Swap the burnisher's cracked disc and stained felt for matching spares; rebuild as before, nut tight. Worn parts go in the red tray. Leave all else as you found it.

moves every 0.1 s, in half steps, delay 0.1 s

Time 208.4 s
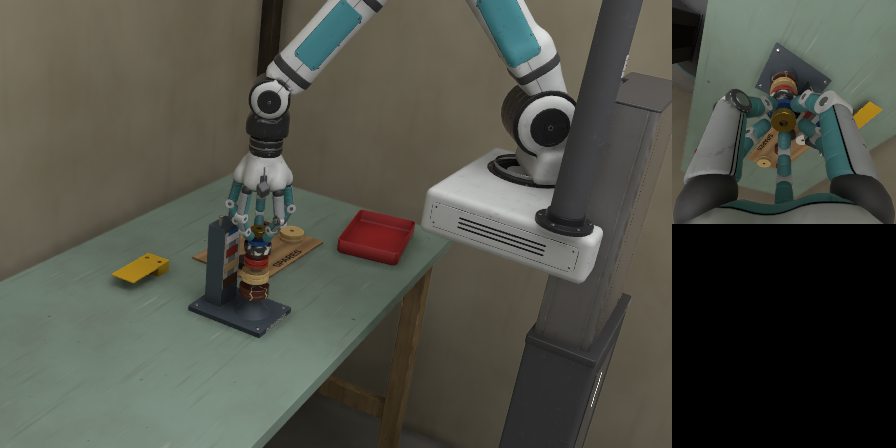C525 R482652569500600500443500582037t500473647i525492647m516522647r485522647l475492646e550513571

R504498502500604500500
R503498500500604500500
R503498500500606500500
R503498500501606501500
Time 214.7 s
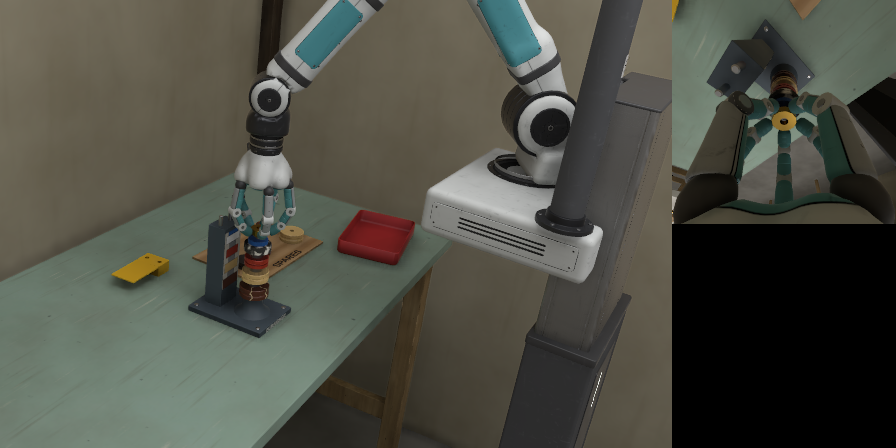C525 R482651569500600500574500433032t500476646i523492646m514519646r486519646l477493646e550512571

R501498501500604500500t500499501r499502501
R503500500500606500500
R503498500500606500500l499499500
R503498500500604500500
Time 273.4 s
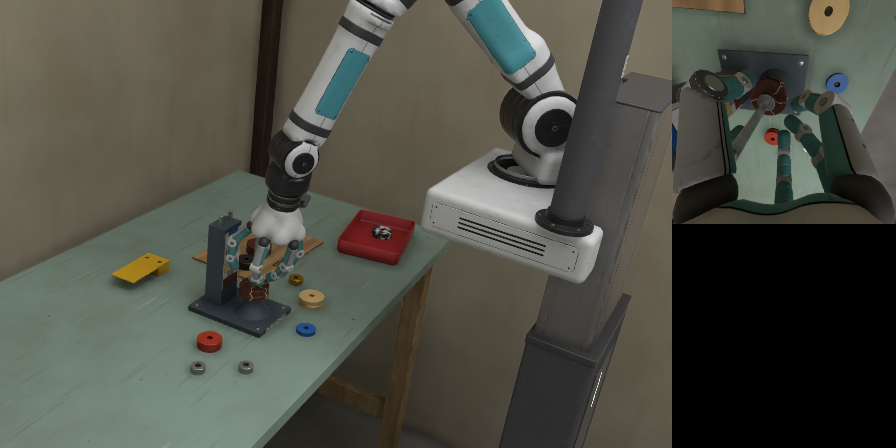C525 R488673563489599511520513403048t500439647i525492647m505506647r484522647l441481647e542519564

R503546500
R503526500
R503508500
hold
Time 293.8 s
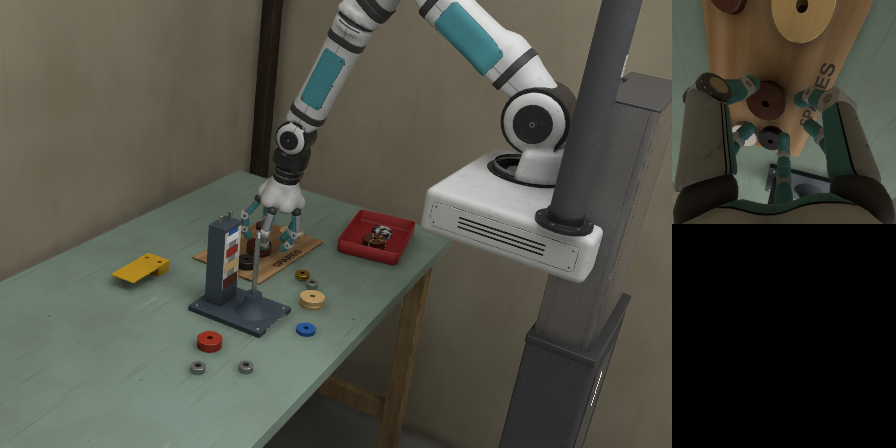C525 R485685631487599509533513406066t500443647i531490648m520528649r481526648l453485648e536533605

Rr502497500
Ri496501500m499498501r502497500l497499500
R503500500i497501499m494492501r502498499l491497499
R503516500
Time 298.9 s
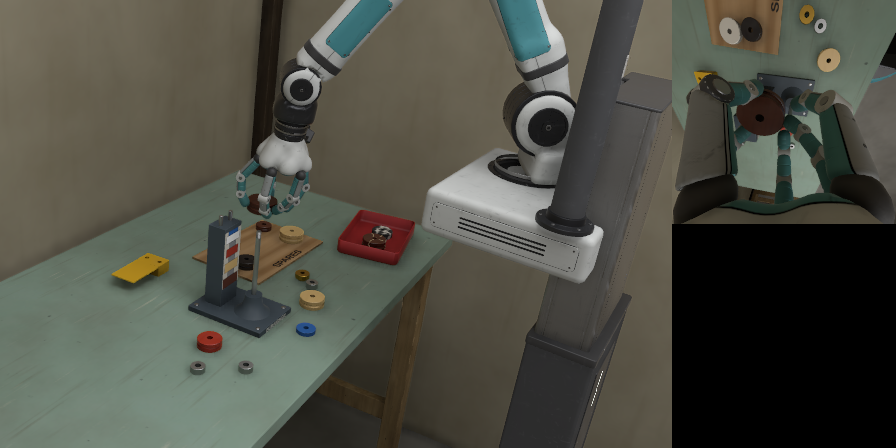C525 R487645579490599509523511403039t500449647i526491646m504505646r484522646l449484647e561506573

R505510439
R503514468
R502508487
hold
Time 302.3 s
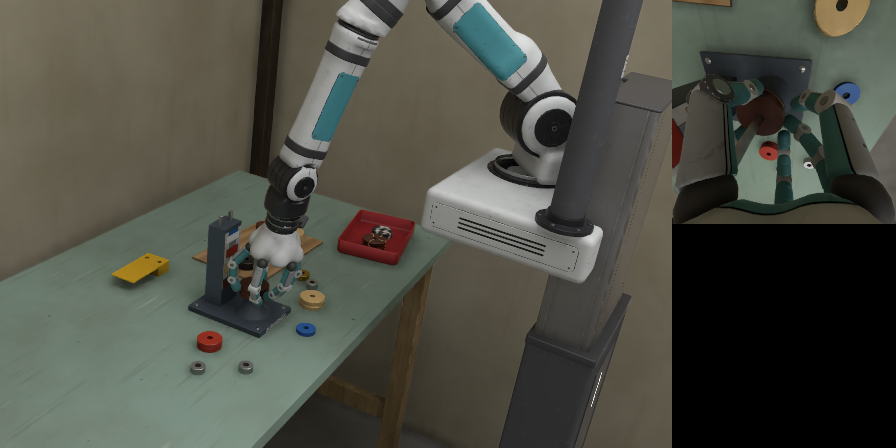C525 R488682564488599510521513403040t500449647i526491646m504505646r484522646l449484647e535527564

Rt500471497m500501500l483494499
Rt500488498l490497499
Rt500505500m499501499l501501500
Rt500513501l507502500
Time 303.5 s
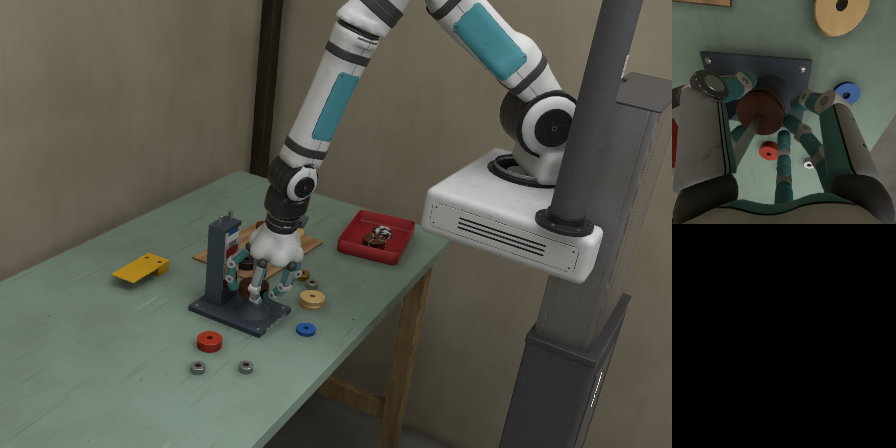C525 R488682564488599510521513403047t500439647i526491646m504505646r484522646l443482647e535526564

R506474500m499498499
R504448499m498499498
R504426499m498500498
R503410500m500502500
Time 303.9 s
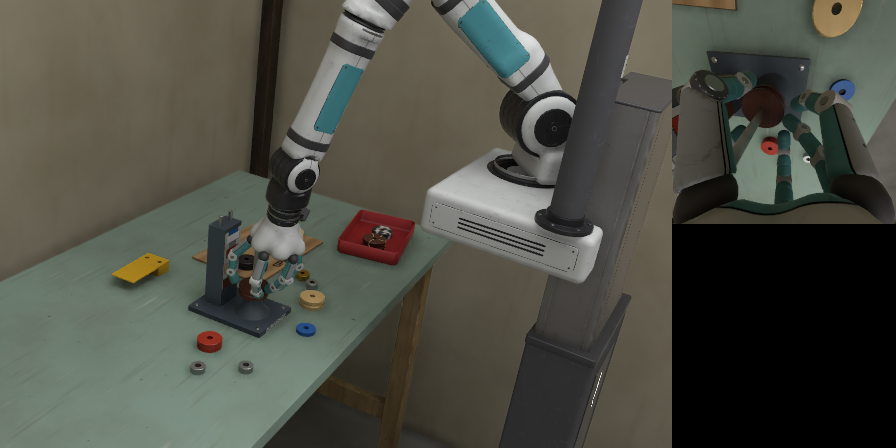C525 R488676564488599510521513403046t500439647i526491646m504503646r484522646l443482647e539522564

R503402500m502503502l499499500
R501398501
R504400504500506500500
R517420525496526498500
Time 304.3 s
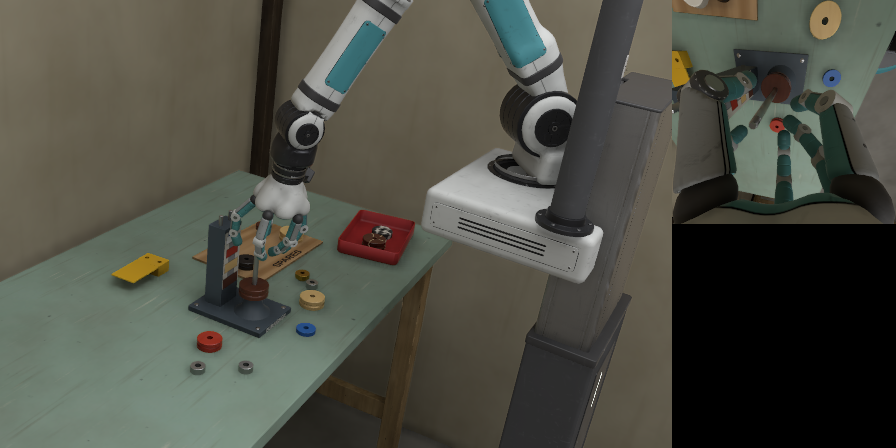C525 R488656564488599510521512403047t500439647i526491646m504505646r484522646l442482647e554510566

R530446548492550500500
R537478569489568499500m500501500
R541506576489578499500
R543532575489578499500
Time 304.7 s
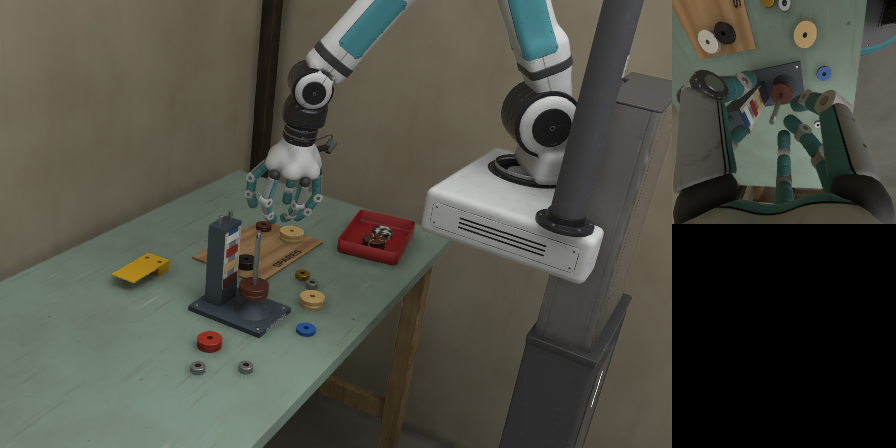C525 R493643573491599508487507401047t500439647i525491646m504506647r484522646l442481647e565504572

R541552570490574498500
R538566563493568498500
R535572557493562498500
R534574556495560497500
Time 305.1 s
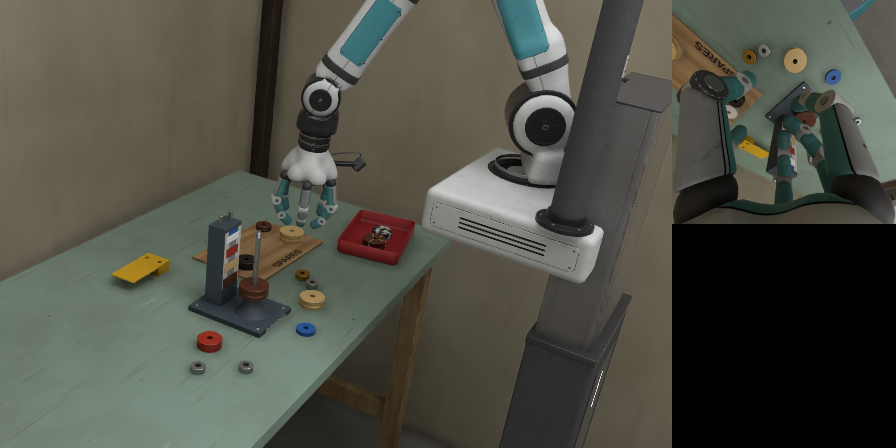C525 R502654588496600504436500423048t500439647i525491646m504507646r484522646l442481647e560506579

R534574553495558497500
R530578546496548498500
R525584537499538499500
R517580525499526499500
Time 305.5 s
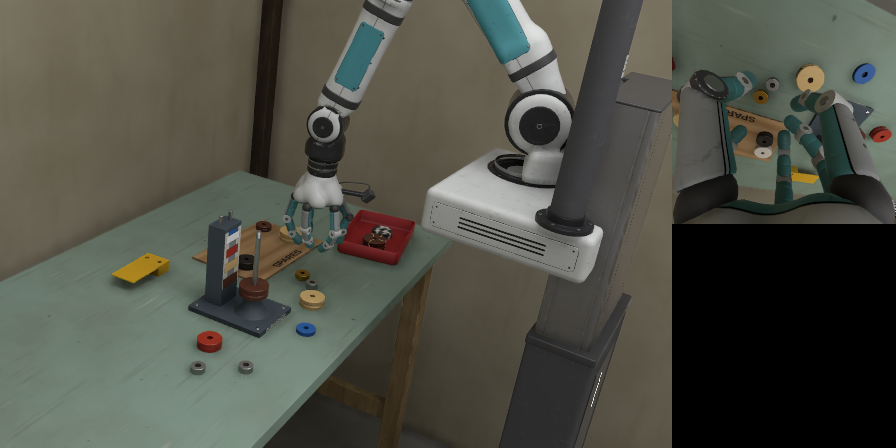C525 R508671600499600500410499457048t500439647i525491646m504507646r484522646l442481647e548515588

R510570515500516500500
R507550507
R504530502500502500500
R503512500
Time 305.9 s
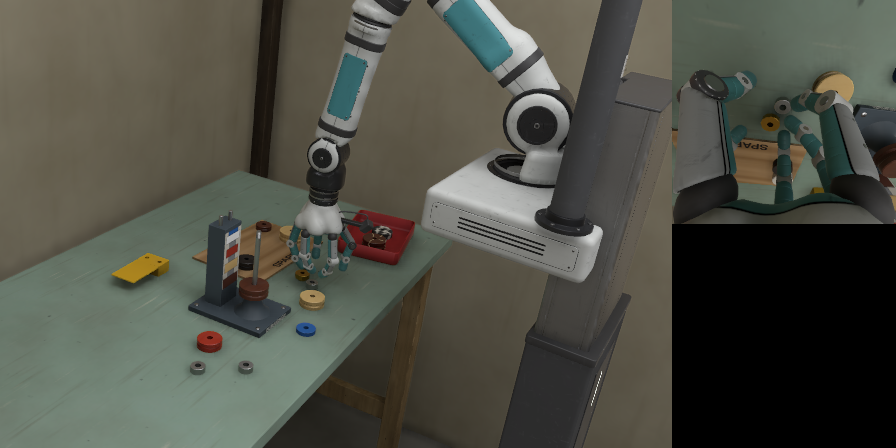C525 R511687603500600500405500470048t500439647i525491646m504507646r484522646l442481647e538526595

hold
hold
Rt500512500i498501500m506508501r501498500l511504500
Rt500524502l513504502
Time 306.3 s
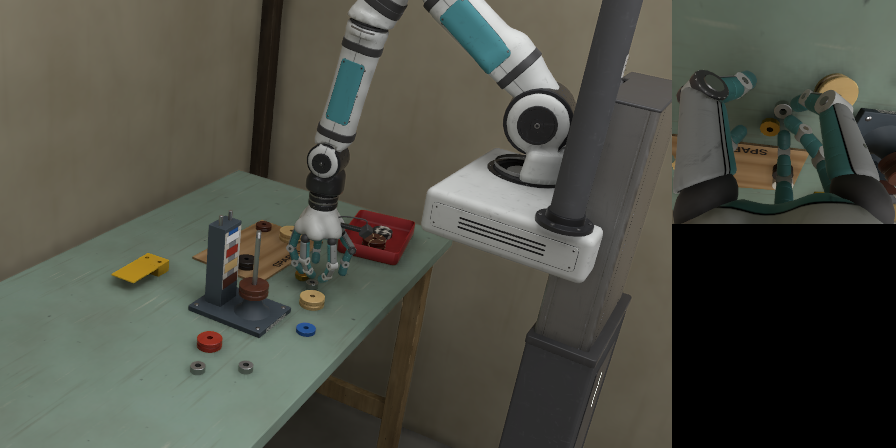C525 R511689603500600500404500471048t500439647i525491646m504507646r484522646l442481647e537528595

Rt500523501l512504502
Rt500523500m506508500r501499500l512504502
Rt500517498m505507499l514504500
Rl515505499
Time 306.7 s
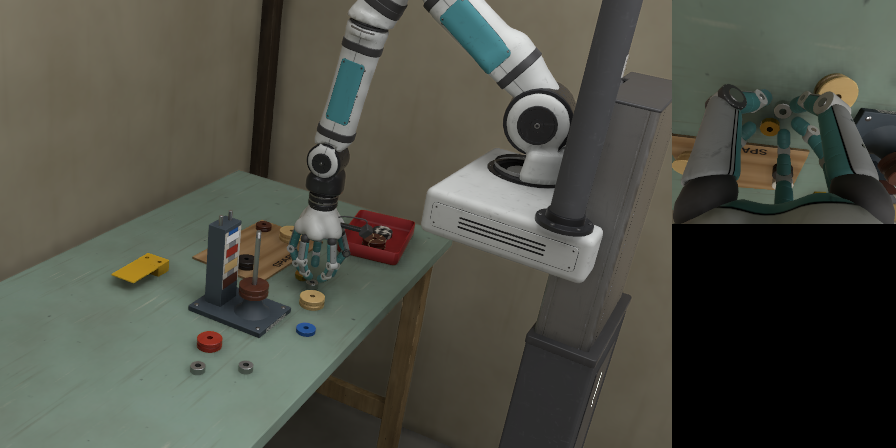C525 R511689603500600500404500471035t500467648i524492646m511516647r485520647l457486649e537528595

Rl515505498
Rl513504498
hold
hold
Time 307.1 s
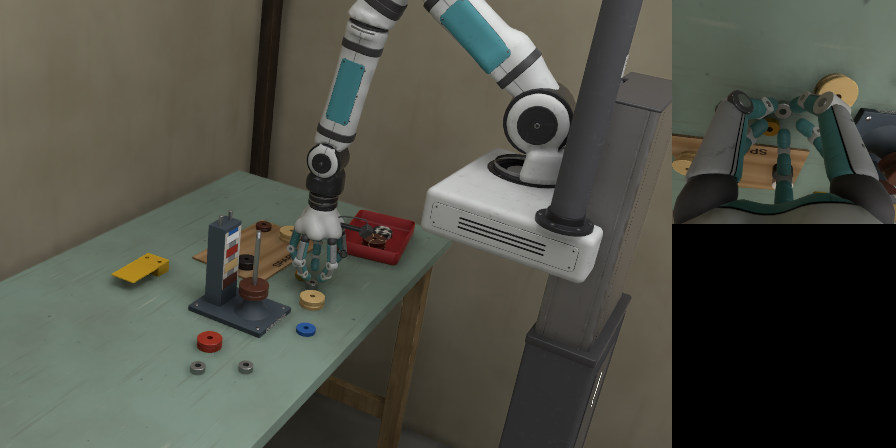C525 R511689603500600500404500471033t500475647i524492646m514520646r486520647l473491647e537528595

R501514501
R501526501
R503530500
R503524500
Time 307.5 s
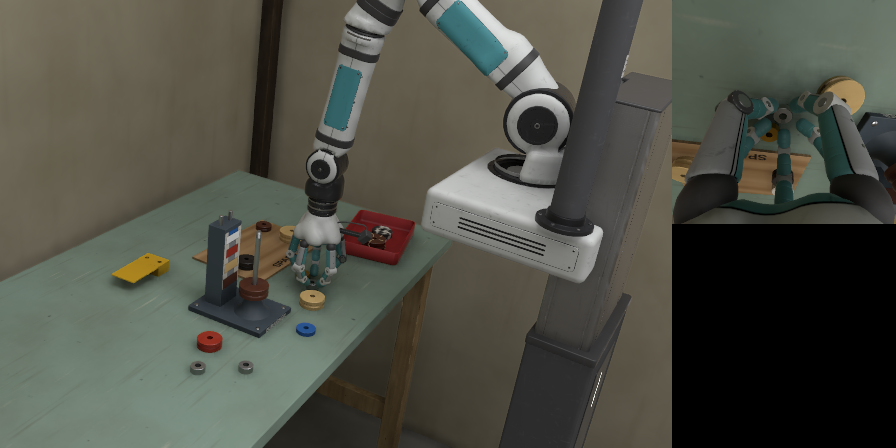C525 R510693604500600500404500471033t500475647i524492646m514520646r486520647l476492647e535531596

R503512500
hold
hold
R503498500500498500500t500504500i497501500m499498500r502497500l504501500
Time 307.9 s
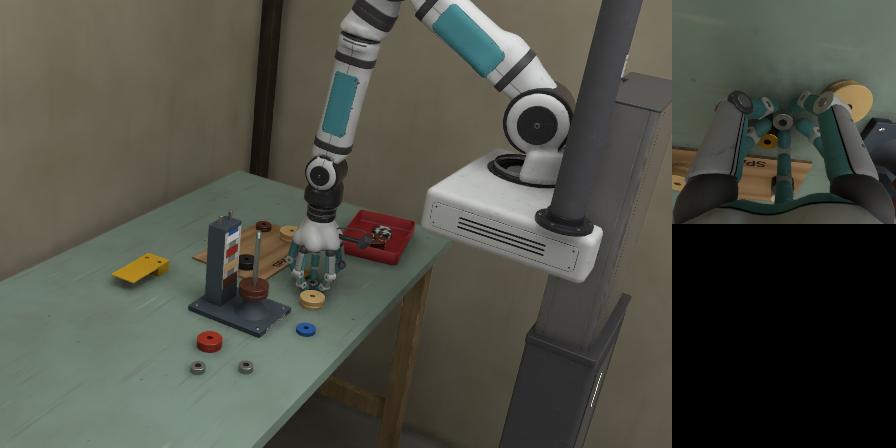C525 R511695603500600500404500470033t500475647i524492646m514520646r486520646l477492647e533533596

R503500500500496500500t500507500i494502500m497495500r504494500l507502500
R501500501500494500500t500510500i491503500m495492500r506492500l510503500
R503498500500494500500t500505500i496502500m494492500r503496500l505502500
R503500500500494500500t500500499i495502500m500501500r500499500l501501500
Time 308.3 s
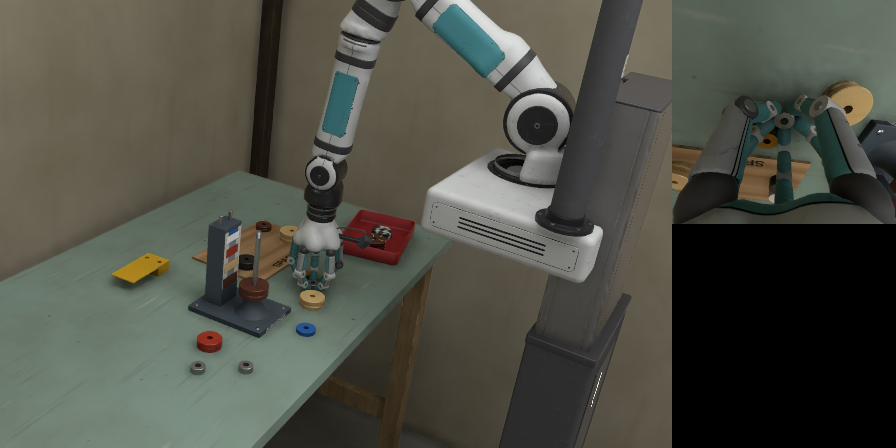C525 R510695604500600500405500467022t500481647i518494647m512516647r489516647l482494647e533533596

R503500500500494500500t500504497i496501497m497497497r503495496l505502496
R503500500500494500500t500508496i492503495m495493495r506491494l510504494
Rt500510495i489503493m493490493r508489492l513505492
R503492500500498500500t500509496r508490494l512504494
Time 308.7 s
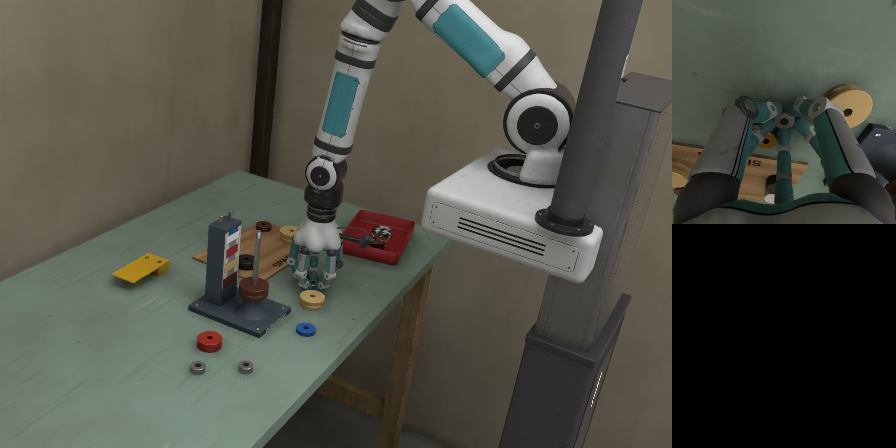C525 R511695604500600500407500463021t500482646i517494646m511516646r489515647l483494647e533533596

R503482500
R503468500r507490494
R500452500i490504495m493491495l512503494
R497428497500498500500
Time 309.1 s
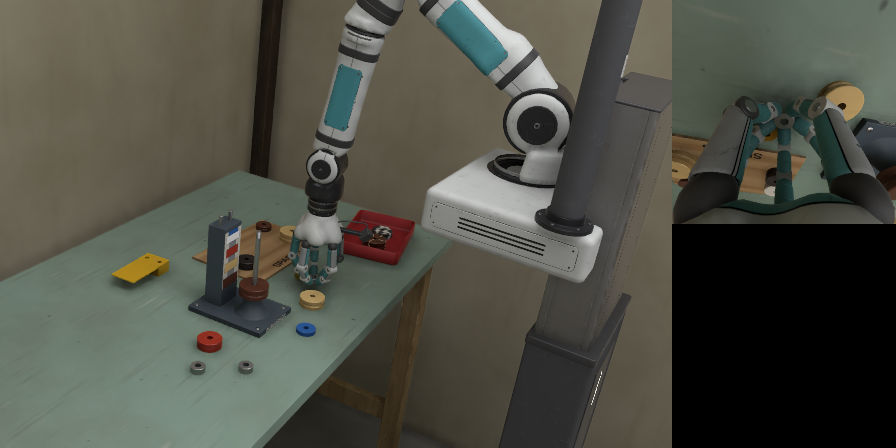C525 R511690603500600500407500463020t500482647i517494646m511515646r489515647l483495647e535530595

R493408490500496500500
R484400479500494500500
R476404468500490500500
R464412457500486500500
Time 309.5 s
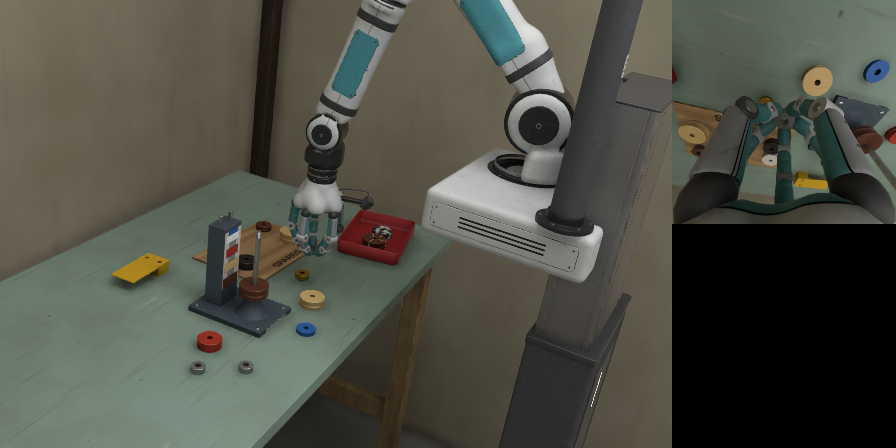C525 R508671600500600500409500459020t500482647i517494646m511515646r489515647l483494647e547517589

R458418449500484500500
R452422443497484500500
R452428441497482500500
R448440436500478500500
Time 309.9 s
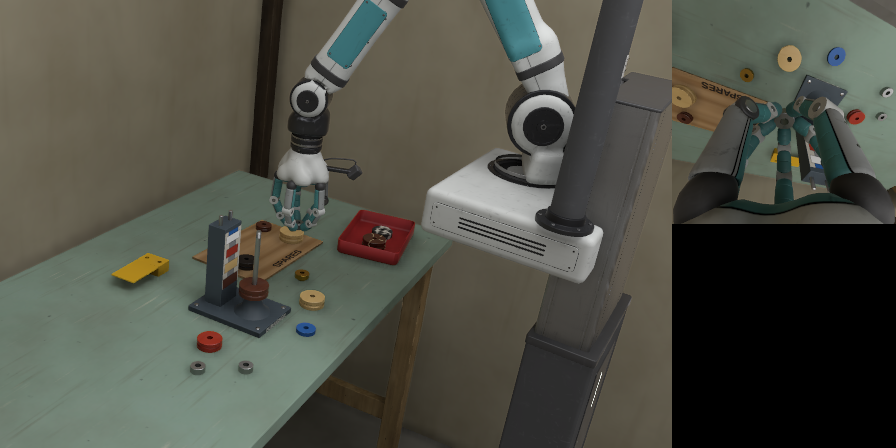C525 R498653588500600500414500449020t500482647i517494646m511515646r489515647l483494647e557509580

R443456430500476500500
R444478432500474500500
R452496441499476501500
R468508461499484501500
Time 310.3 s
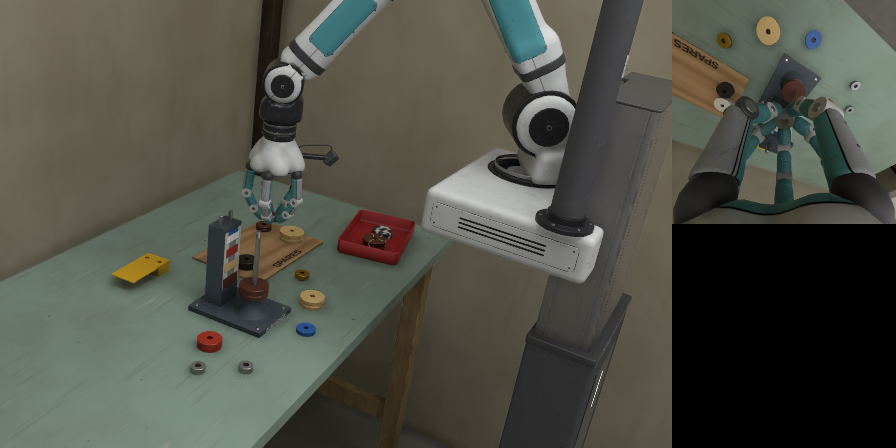C525 R486646573500600501425501434020t500482646i517494646m511515646r489515647l483494647e556508574

R486514481499492501500
R496508493499496501500
hold
Rm492491494l512502494
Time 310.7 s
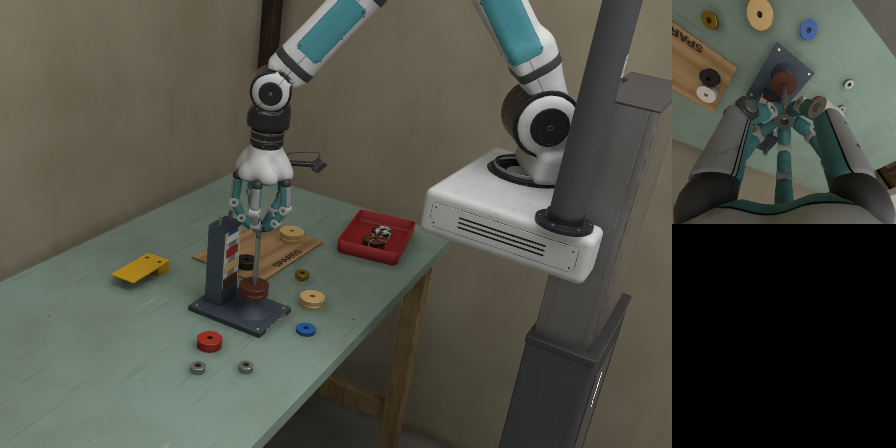C525 R482648569500600500430500429020t500482646i517494646m511515646r489515647l483494647e552511571

hold
hold
R501500501
R501502501
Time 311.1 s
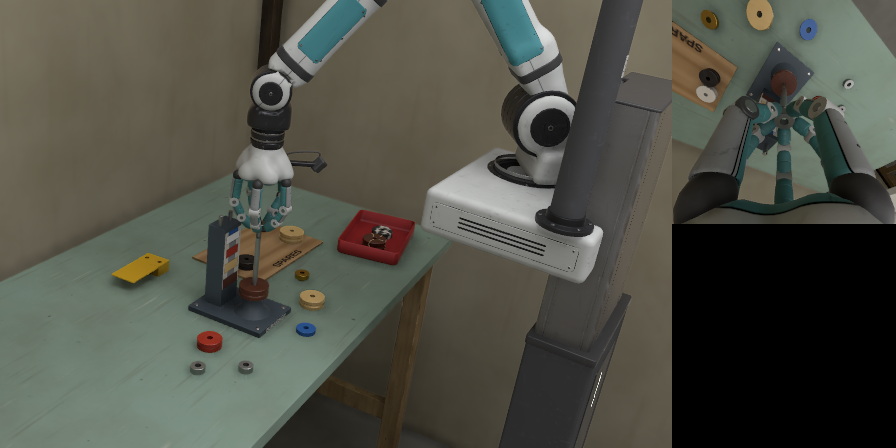C525 R482648569500600500430500429020t500482647i517494646m511516646r489515647l483494647e552511571

R503504500
R504506502
R504506502
R503506500
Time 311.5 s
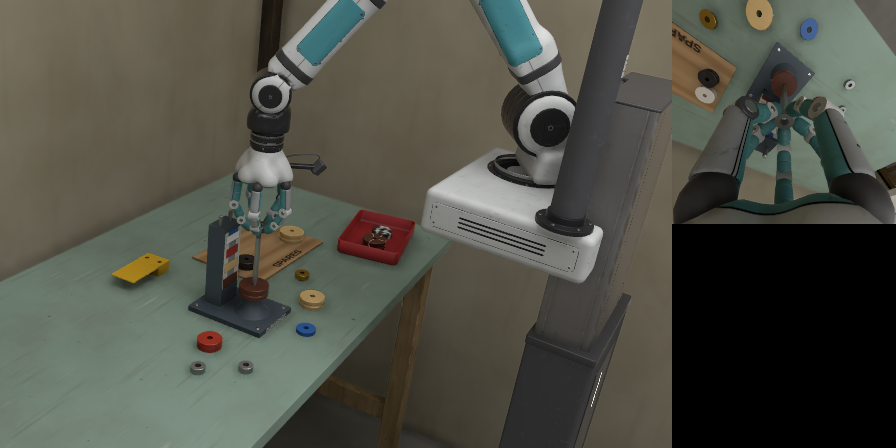C525 R482650569500600500430500429020t500482647i517494646m511516646r489515647l483494647e551512571

R503504500
hold
hold
R503508500
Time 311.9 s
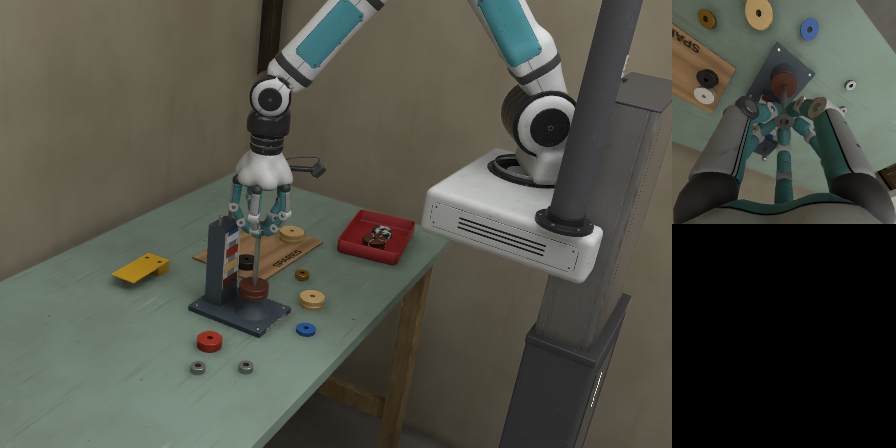C525 R482651569500600500430500429020t500482647i517494646m511516646r489515647l483494647e551512571

R503522500
R501540501
R501554501
R503562500
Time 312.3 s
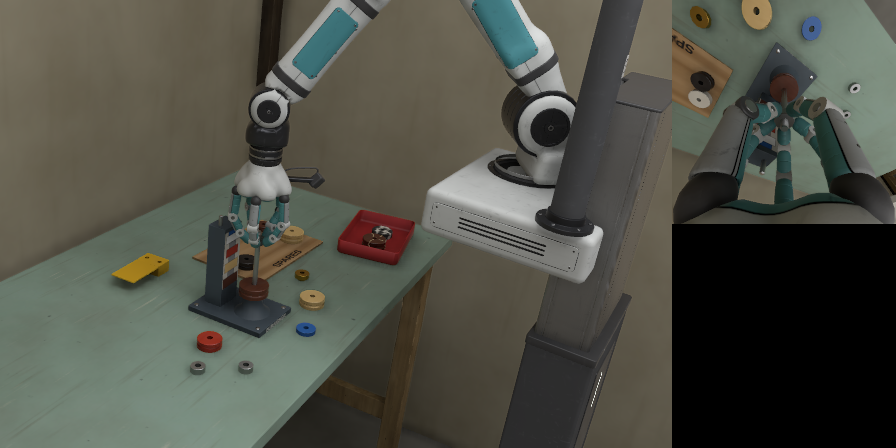C525 R482657569500600500430500429020t500482647i517494646m511516646r489515647l483494647e547515571

R503564500
R503558500
R503548500
R503532500
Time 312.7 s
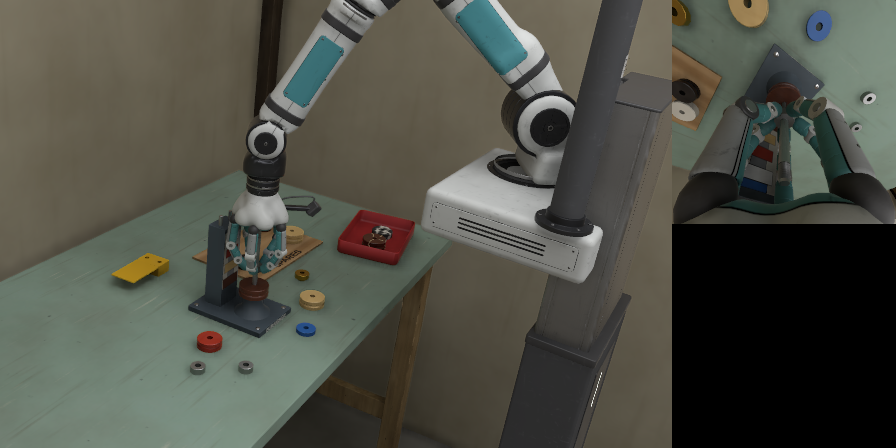C525 R482671569500600500430500429020t500482647i517494646m511516646r489515647l483494647e538522571

R503516500
R501506501i490503495m494490494r508491494l512503494
R501500501
hold
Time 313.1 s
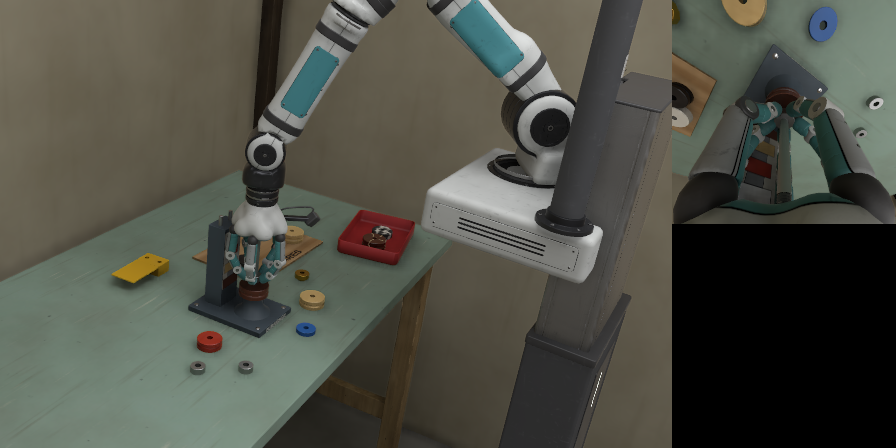C525 R482675569500600500430500429020t500482647i517494646m511515646r489515647l483494647e535525571

hold
R503498500500502500500t500506497i492502496m494493496r506492496l509503496
R503498500500504500500t500502499i497501499m498498499r502497499l503501499
R503498500500506500500t500499500i501500500m500501500r500501500l500499500
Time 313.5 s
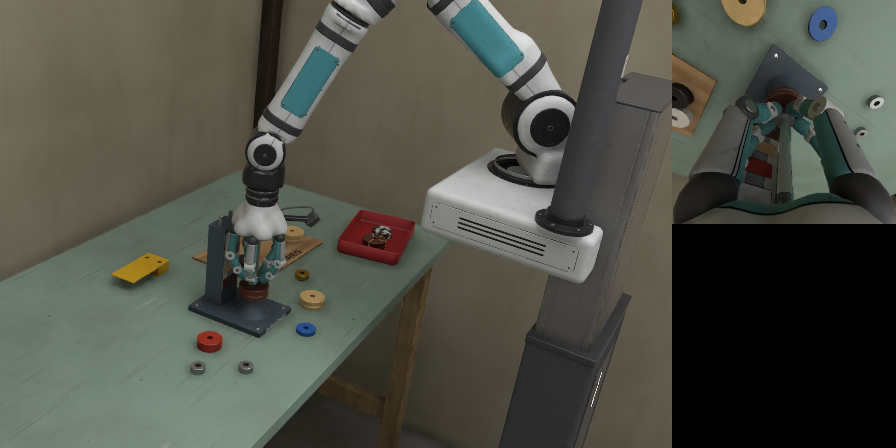C525 R482675569500600500429500430021t500482647i517494646m512515646r490515647l483494647e535525571

R503496500500506500500l500499500
R503488500m501500499r500501499l499499499
R501480501t500499499i501500499m501501499r499501499
R504464502t500497499i503499499m502502499r498502499l497499499
